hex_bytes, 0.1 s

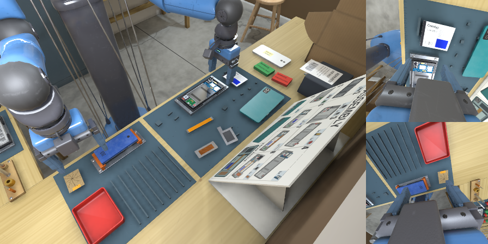R -260 445 244, 0 100 0, -84 0 -55, 94. L 112 521 602, -1 100 0, 62 0 -78, 78. Base. Camera 581, -4 80 60, 100 4 0

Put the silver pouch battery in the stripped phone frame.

80080080080080080000091682E8248038078090CA800800800
